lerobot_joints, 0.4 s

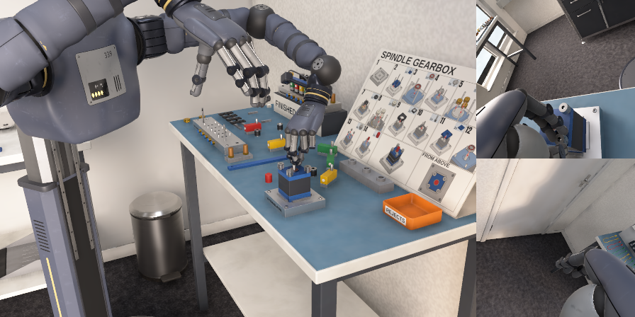R joints 100 43 -68 103 -109 97 -126, 559 -182 383, 0 0 -100, 100 0 0, 96, tips 15 -12 123, 21 106 124, 4 106 125, -13 107 122, -28 104 102. L joints 94 55 -110 91 130 -61 -78, 496 229 108, -1 1 -100, 14 99 0, 6, tips 14 -36 124, 24 -57 126, 6 -57 125, -10 -40 60, -21 -40 55. Torso joints 746. Base. Camera 939 -806 575, -47 80 -38, 87 49 -5
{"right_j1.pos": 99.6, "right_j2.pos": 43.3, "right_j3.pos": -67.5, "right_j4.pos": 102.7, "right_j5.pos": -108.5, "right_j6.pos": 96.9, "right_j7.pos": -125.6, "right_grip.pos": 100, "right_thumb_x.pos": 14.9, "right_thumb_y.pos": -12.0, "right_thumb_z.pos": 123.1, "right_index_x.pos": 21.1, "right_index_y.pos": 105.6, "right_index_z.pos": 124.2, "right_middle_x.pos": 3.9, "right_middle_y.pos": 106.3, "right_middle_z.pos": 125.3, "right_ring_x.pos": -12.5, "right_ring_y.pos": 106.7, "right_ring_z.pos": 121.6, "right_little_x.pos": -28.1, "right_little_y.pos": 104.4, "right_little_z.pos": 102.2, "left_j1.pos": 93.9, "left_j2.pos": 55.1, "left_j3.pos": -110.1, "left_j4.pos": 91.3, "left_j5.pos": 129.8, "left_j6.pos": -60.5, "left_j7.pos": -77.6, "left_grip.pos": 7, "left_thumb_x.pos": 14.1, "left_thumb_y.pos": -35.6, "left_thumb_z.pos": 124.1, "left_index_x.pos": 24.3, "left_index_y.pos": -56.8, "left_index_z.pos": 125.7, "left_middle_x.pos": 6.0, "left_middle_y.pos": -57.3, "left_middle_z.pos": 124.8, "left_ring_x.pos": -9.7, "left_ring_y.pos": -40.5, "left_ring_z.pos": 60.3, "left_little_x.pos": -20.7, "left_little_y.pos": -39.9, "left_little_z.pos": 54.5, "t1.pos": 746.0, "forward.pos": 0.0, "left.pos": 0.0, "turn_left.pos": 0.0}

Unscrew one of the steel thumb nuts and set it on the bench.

{"right_j1.pos": 99.9, "right_j2.pos": 43.2, "right_j3.pos": -67.7, "right_j4.pos": 102.5, "right_j5.pos": -108.3, "right_j6.pos": 96.9, "right_j7.pos": -125.7, "right_grip.pos": 100, "right_thumb_x.pos": 14.9, "right_thumb_y.pos": -12.0, "right_thumb_z.pos": 123.1, "right_index_x.pos": 21.1, "right_index_y.pos": 105.6, "right_index_z.pos": 124.3, "right_middle_x.pos": 3.9, "right_middle_y.pos": 106.3, "right_middle_z.pos": 125.3, "right_ring_x.pos": -12.6, "right_ring_y.pos": 106.7, "right_ring_z.pos": 121.6, "right_little_x.pos": -28.2, "right_little_y.pos": 104.3, "right_little_z.pos": 102.2, "left_j1.pos": 106.2, "left_j2.pos": 62.2, "left_j3.pos": -125.3, "left_j4.pos": 108.5, "left_j5.pos": 108.0, "left_j6.pos": -33.4, "left_j7.pos": -27.3, "left_grip.pos": 0, "left_thumb_x.pos": 16.2, "left_thumb_y.pos": -46.4, "left_thumb_z.pos": 121.1, "left_index_x.pos": 22.7, "left_index_y.pos": -50.4, "left_index_z.pos": 123.6, "left_middle_x.pos": 5.8, "left_middle_y.pos": -52.7, "left_middle_z.pos": 122.9, "left_ring_x.pos": -9.7, "left_ring_y.pos": -41.5, "left_ring_z.pos": 57.3, "left_little_x.pos": -21.1, "left_little_y.pos": -40.9, "left_little_z.pos": 51.2, "t1.pos": 744.5, "forward.pos": 0.0, "left.pos": 0.0, "turn_left.pos": 0.0}
